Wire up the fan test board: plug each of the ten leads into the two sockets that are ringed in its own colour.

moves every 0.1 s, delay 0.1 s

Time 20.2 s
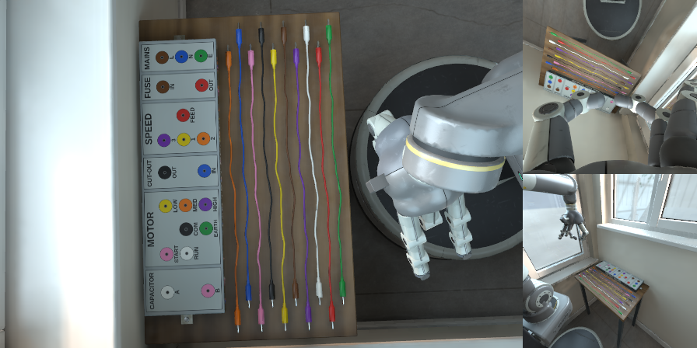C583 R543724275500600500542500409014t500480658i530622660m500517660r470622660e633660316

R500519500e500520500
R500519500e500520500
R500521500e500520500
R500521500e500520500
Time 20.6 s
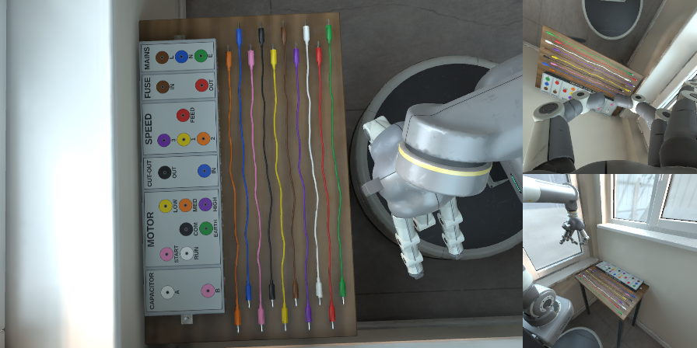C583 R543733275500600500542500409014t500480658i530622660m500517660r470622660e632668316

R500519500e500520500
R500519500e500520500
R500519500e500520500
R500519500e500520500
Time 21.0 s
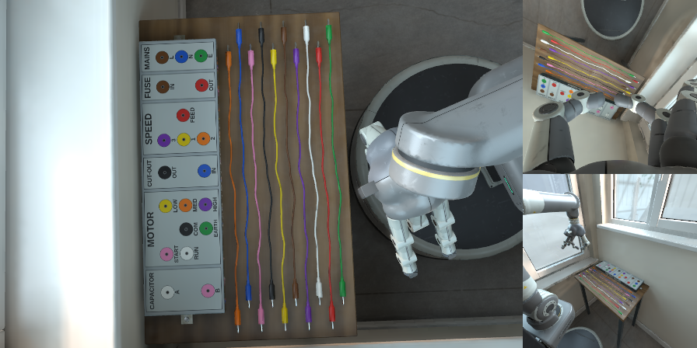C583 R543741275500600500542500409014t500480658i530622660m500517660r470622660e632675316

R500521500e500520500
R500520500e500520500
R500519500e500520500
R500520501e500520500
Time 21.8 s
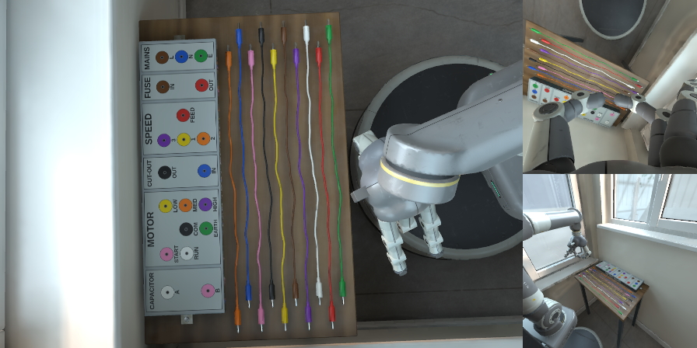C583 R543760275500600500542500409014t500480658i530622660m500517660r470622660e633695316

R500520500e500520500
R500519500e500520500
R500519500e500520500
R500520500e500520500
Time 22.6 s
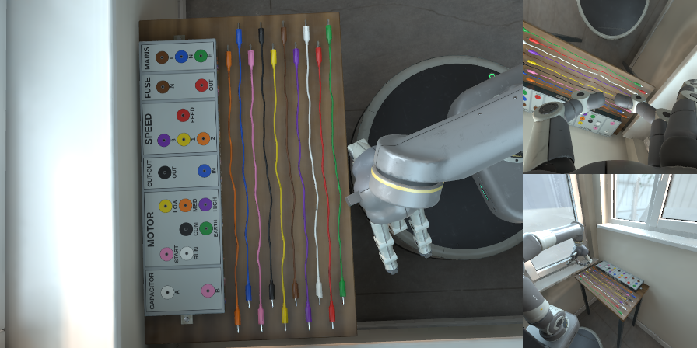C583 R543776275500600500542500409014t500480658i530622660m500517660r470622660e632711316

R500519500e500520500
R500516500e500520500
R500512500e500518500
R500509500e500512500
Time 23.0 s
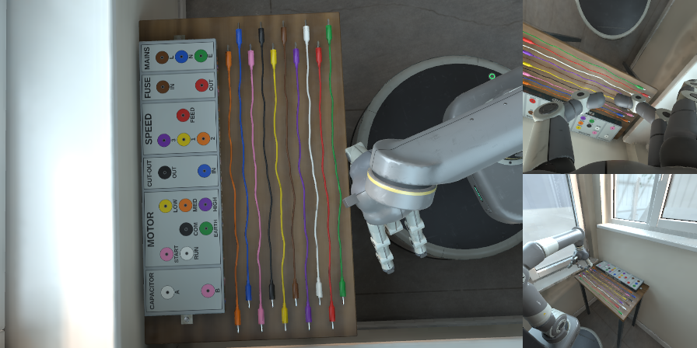C583 R543784275500600500542500409014t500480658i530622660m500517660r470622660e632720316

R500506500e500506500
hold
hold
R500501500
hold
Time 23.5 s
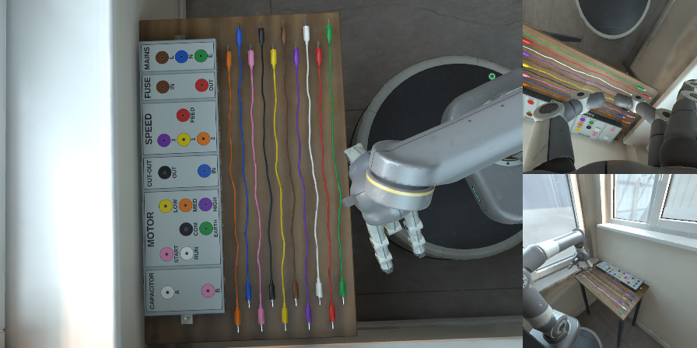C583 R543786275500600500542500409014t500480658i530622660m500517660r470622660e632723315

hold
R498506498499506500500t500499500m500502500
R495512496499512499500
R491517492499520498500
R488520489498526498500
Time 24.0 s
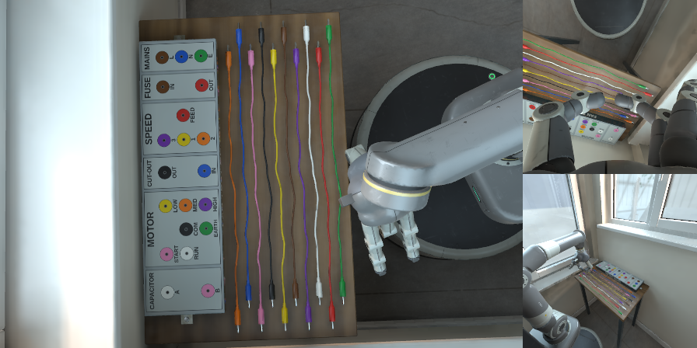C583 R542789274501600499534499406015t500480658i530622660m500518660r470622660e631723315

R486519487498529497500
R485515487498531497500
R484511487498530497500
R485507487498529497500
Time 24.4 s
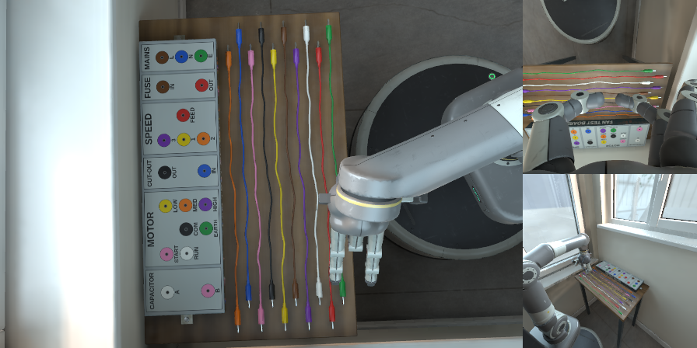C583 R535797268505600496485496401016t500479658i530622660m500519660r470622660e621723310

R485506486498530497500
R485505486499532496500
R486504487499531495500
R486504488499529495500
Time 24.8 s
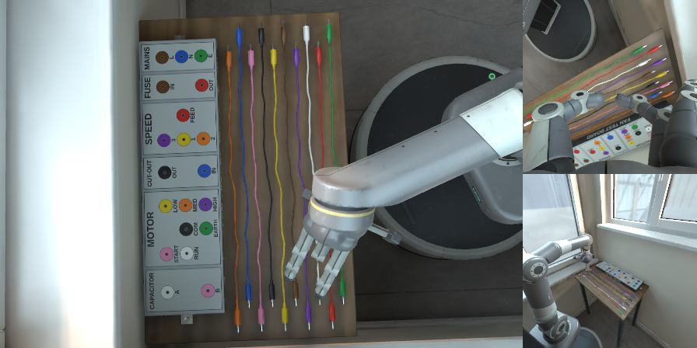C583 R529799262507599492446497416016t500479658i530622660m500519660r470622660e614723308

R486504488499530495500
R486505487500532495500
R487504487500532494500
R487503488500530494500
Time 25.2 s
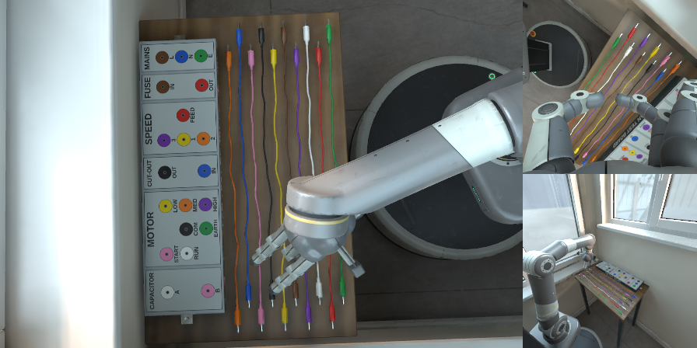C583 R522802256511599487410504456016t500479658i530622660m500519660r470622660e604725304

R488504490501528494500
R488504490501527494500
R488504489501528493500
R488504489501530493500
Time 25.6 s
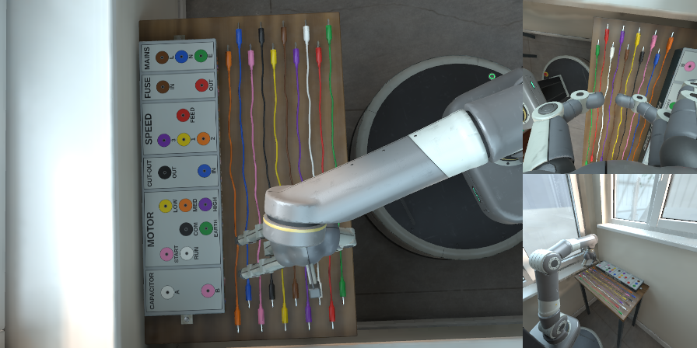C583 R517803251514598483401514498016t500479658i530622660m500519660r470622660e597727300

R487504489501531492500
R487503489501530492500
R487504488502530492500
R487504488503530491500
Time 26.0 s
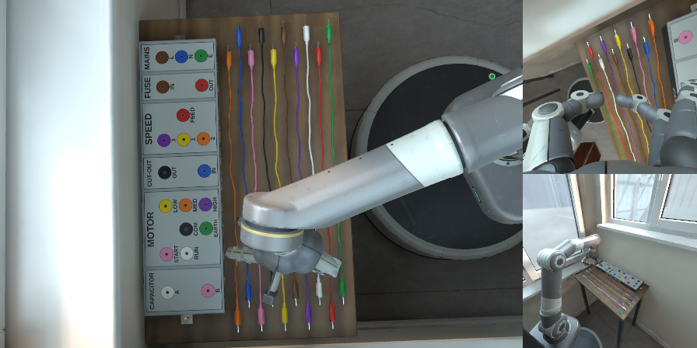C583 R511805246517596478414525543016t500479658i530622660m500519660r470622660e590730296

R487504488503530491500
R487504489502530491500
R488504489502529490500
R487504488503529490500
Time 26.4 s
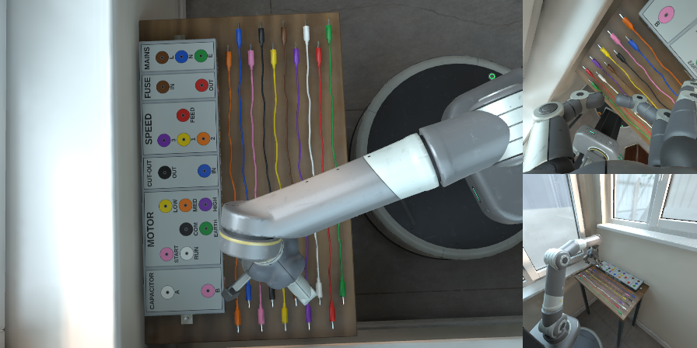C583 R506806241520595475442532575016t500479658i530622660m500519660r470622660e585733293

R486504488504528490500
R488503488503527490500
R486505488504528489500
R486505487504529488500
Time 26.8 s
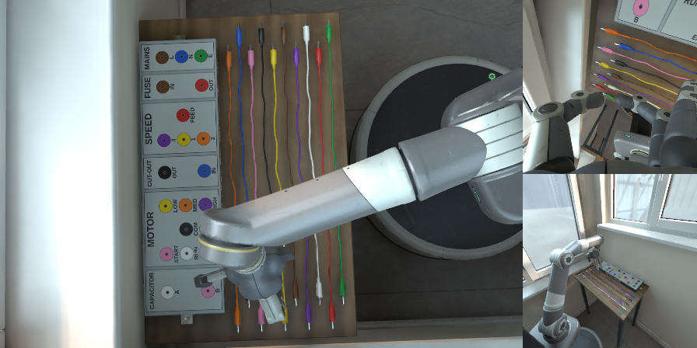C583 R500808235523593470485533593016t500479658i530622660m500519660r470622660e578738288

R485505487504529488500
R486504488504528489500
R486505487505527489500
R485506486505526488500
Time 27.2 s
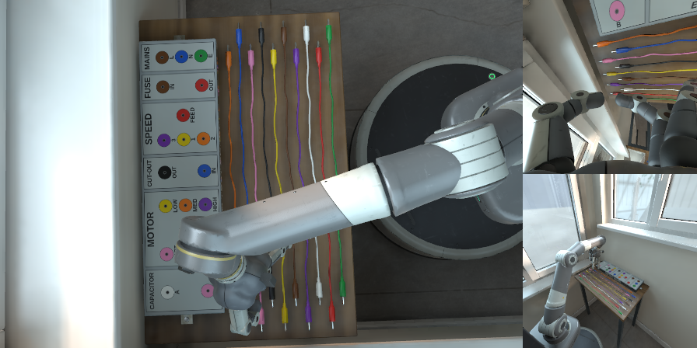C583 R494810230526590466532525591016t500479658i530622660m500519660r470622660e570744283

R484510486505527487500
R485515487505528487500
R488520489505528486500
R490525491506526487500
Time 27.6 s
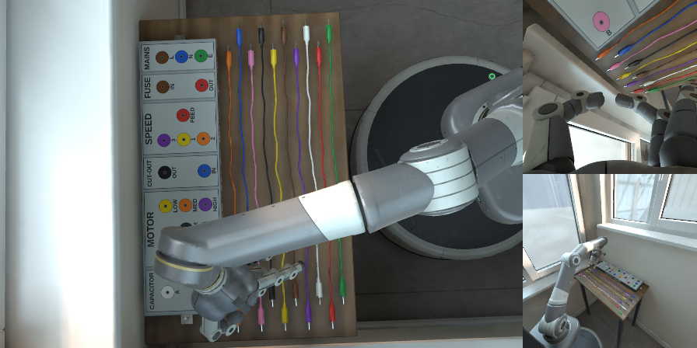C583 R487814223529588463570507571016t500479658i530622660m500519660r470622660e563753277

R492531493505519490500
R494532494502513494500
R496527497501507497500
R499519500
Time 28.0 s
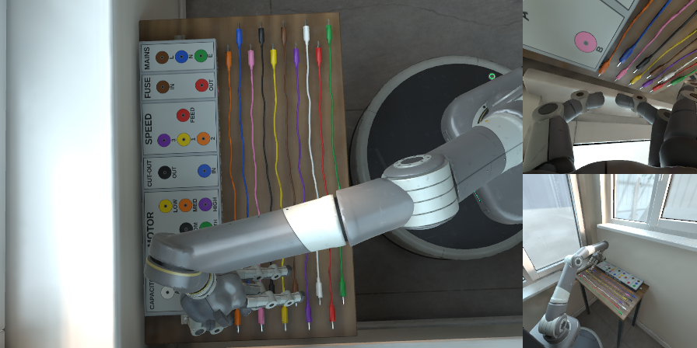C583 R484827220531586460588490546016t500479658i530622660m500519660r470622660e558761273

R500511500
hold
hold
hold
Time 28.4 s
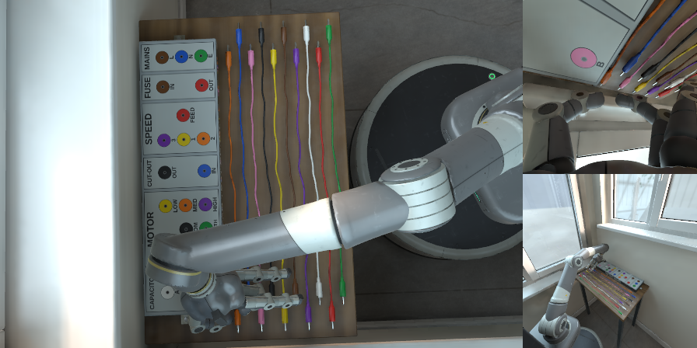C583 R483833220531586459589489544016t500479658i530622660m500519660r470622660e557762272

R500508501
R499516501
R499520500
R499520501
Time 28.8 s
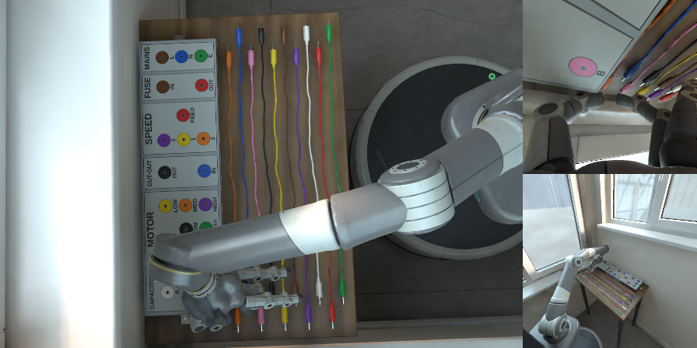C583 R483837219531586459589489545016t500479657i530622660m500519660r470622660e557763271

R499518502500500500500t500499501
R500513502
R500507502
hold
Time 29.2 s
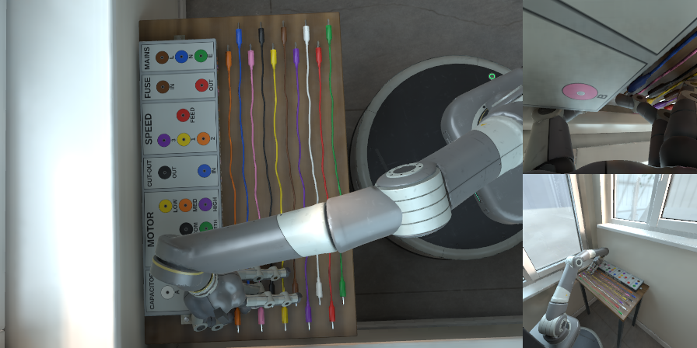C583 R483844219531586460589490545017t500478658i530622660m500519660r470622660e556764270

Ri500505495
Rt500506499i500503497m500495500r500503497
hold
Rm500495500
Rt500505500m500495500
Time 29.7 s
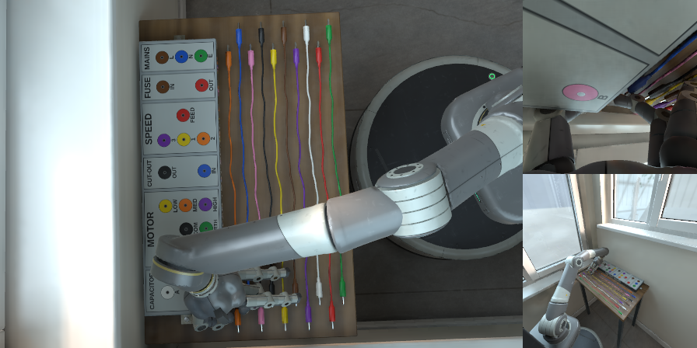C583 R483844219531586460589490545011t500481658i530622660m500515660r470621661e556764270

Rm500495500
Rt500502498m500496498
Rt500504497i500501499m500494497r500502498
Rt500505497i500499501m500494497r500500499
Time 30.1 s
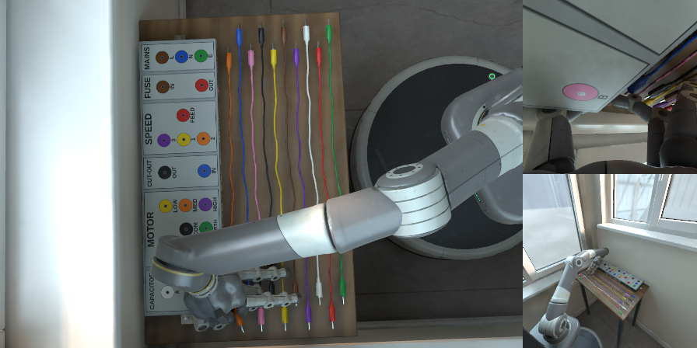C583 R483844219531586460588489546005t500483659i530621660m500511660r470621661e556765270

R499498502i500498502m500494497r500499501
R499492502t500506497i500497502m500493497r500499501
R499485502i500497502m500492496
R499478502t500507496i500498502m500491495r500499501
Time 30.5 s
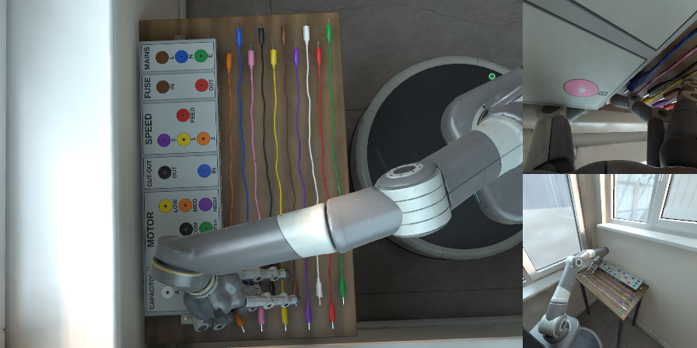C583 R483842219531586460588489545004t500483659i530618663m500511660r470618663e556764270

R499478502i500494504m500490495
R499480502
R499484502t500509495m500489494r500498502
R500491500i500493504m500488493r500496503
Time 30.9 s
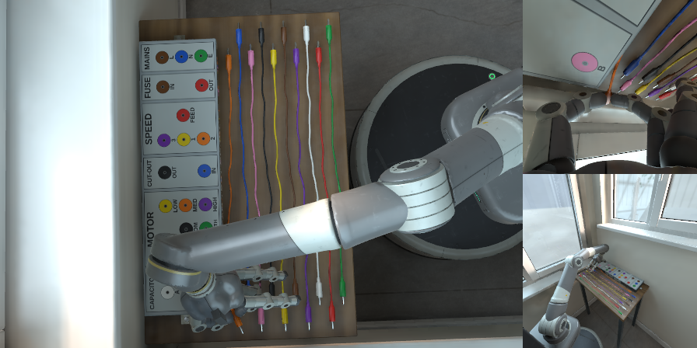C583 R483833220531586460589489545004t500483659i530612667m500511660r470617664e557762272

R500496500t500507496i500492505m500491495r500494504
Ri500492505r500495503
Ri500492505r500497502
Ri500492504
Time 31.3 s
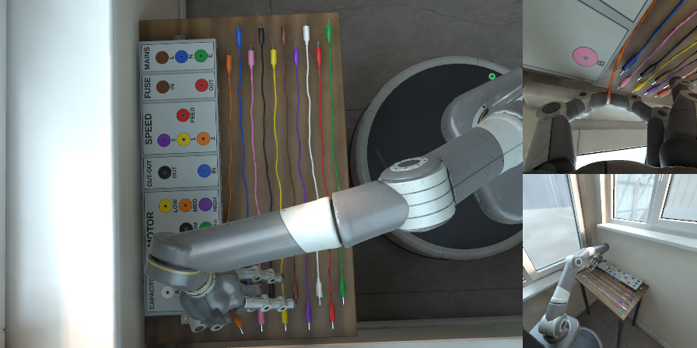C583 R483831220531586460589489545004t500483659i530603672m500511660r470605672e557762272

hold
R498494501502499502500t500509495i500496502m500487493
R495482503505498506500t500510495i500497501m500486492
R492470505509497511500
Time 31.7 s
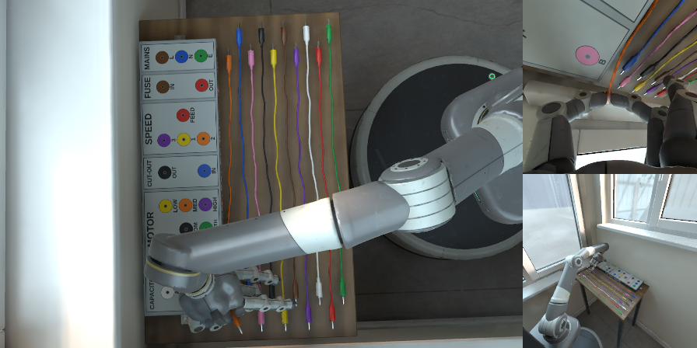C583 R482828221528589463589491546004t500483659i530597675m500511660r470605672e558761272

R489462507513496516500t500510494i500498501
R486462509517494519500t500511493m500484490
R484466510519494520500t500513492m500481488
R480475513520494520500t500514491m500479486
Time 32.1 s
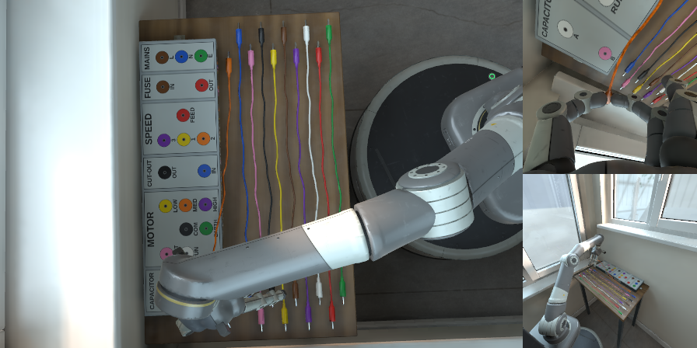C583 R476814224508598483586502551004t500484659i530595676m500511660r470605672e563758269

R476486518521493520500t500515491m500478485
R477495523522493520500t500515490i500502499m500477484
R484499527522494519500t500516490i500503498m500476484r500504497
R491499531523494518500i500504498r500505497
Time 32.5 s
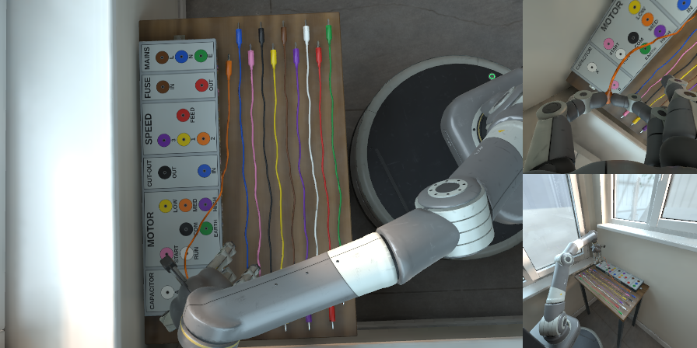C583 R466809235475596516577509563004t500484659i530596676m500511660r470605672e574754261

R494501534524494517500t500517489m500475483
R496502535525495517500m500475482
R496502537525495517500
R495503541525496516500t500518488i500499500m500473481
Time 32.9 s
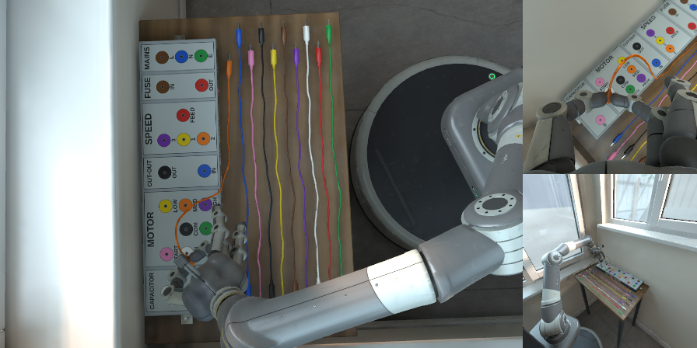C583 R463808251451575544570504572004t500484659i530599674m500511660r470608670e589749255

R494503546526497515500
R494504545523497513500t500519487i500498501m500472480r500501499
R495505539516498509500e510509487
R496510528508500504500t500520486i500498501m500471478r500500499e502508492
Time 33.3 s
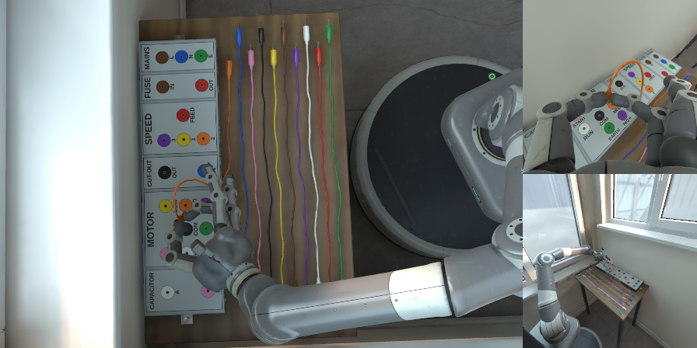C583 R460809270437548561566493575004t500484659i530597675m500511660r470607671e597752248

R498521514t500519487i500497501m500473480r500501499e498510490
R500528503502500501500t500517489i500497501m500475483
R501529501t500514491i500495502m500480487r500502499e499518484
R500525500500500500500t500510494m500485491e500519484
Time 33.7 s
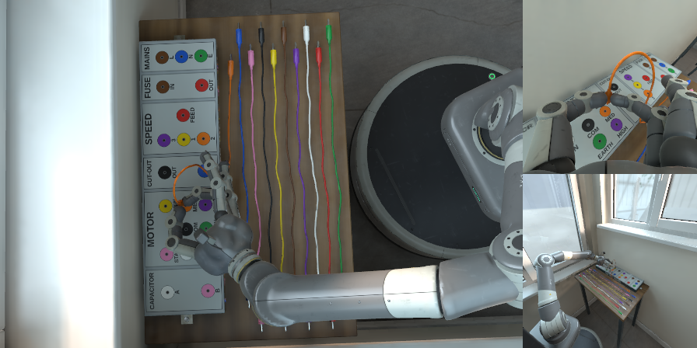C583 R459818274436545562567492574004t500484659i530594676m500511661r470603674e597756244

R500520500i500498501r500504497e501518485
R500512500t500511493i500501500e501513489
R500505500
hold
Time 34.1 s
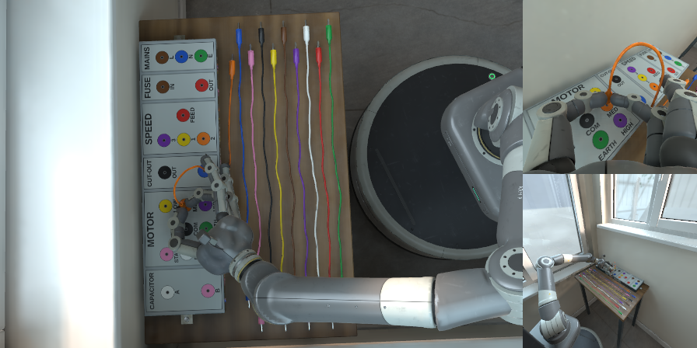C583 R459826274436545562567492574004t500484659i530593677m500511661r470601674e597764237

hold
hold
hold
hold
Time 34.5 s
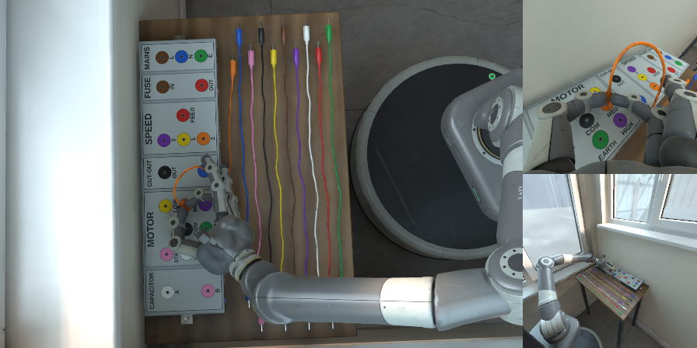C583 R459826274436545562567492574004t500484659i530593677m500511661r470600675e597764237

Ri500501500r500507495
hold
hold
hold
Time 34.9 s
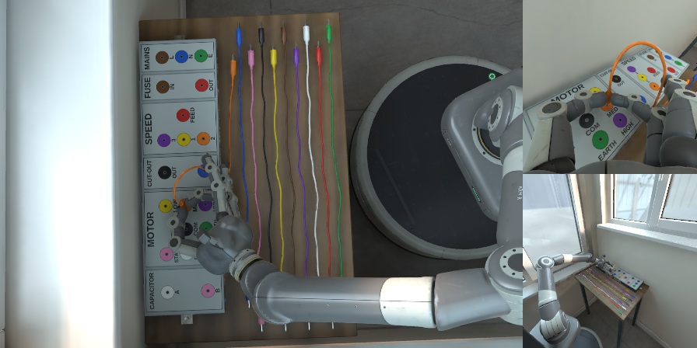C583 R459826274436545562567492574004t500484659i530595677m500511661r470601675e597764237

hold
hold
hold
R500501501498500500500
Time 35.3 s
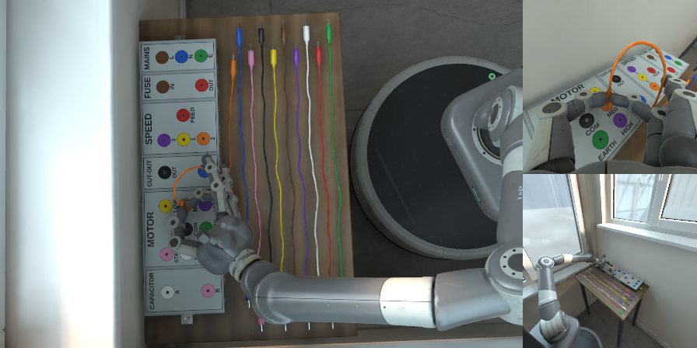C583 R459826274436545562567492574004t500484659i530595677m500511661r470601675e597764237

R500502501497501499500e499500501
R500503501e500503498
R500504500e501506495
R500503500e502506495
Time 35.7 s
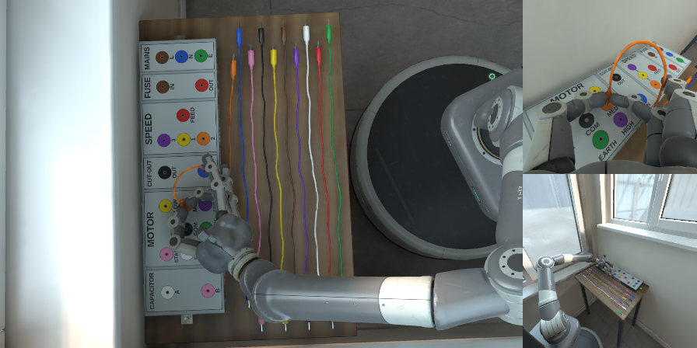C583 R459827274437548561567493574004t500484659i530595677m500511661r470601675e597764237

R500503500t500512493m500483490e501506495
R500503500501500499500m500484490e500507495
R500504500502500498500t500513492m500482489e499507496
R500505500503499497500t500515491m500479487e498506497
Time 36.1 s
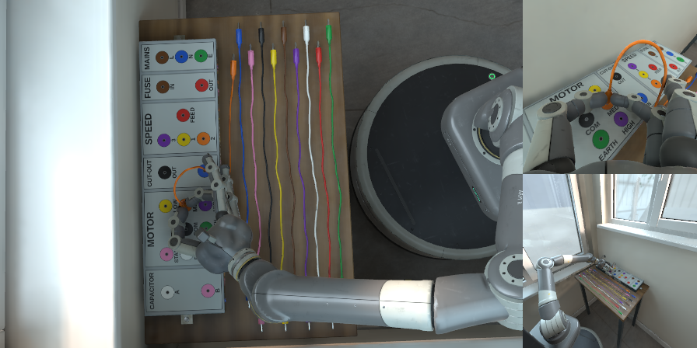C583 R459828274438547562567491574004t500484659i530595677m500511661r470601675e597768235

R500505501503500497500t500516489m500477484
R501504501502500498500t500518488m500474481
R501504501501500498500t500520487m500471479
Rt500521486m500470478
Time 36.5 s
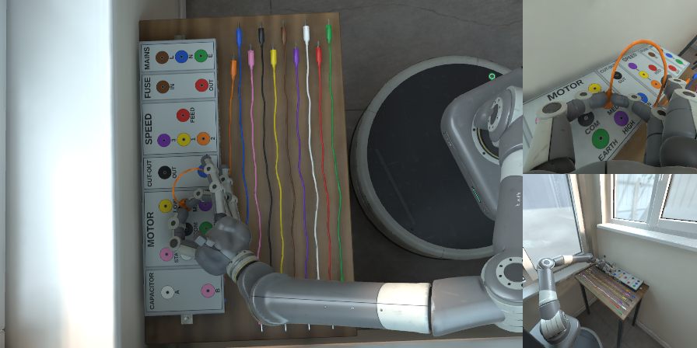C583 R459829274439547563566487574004t500484659i530595677m500511661r470601675e596769234

hold
hold
R500500500500500500500
hold
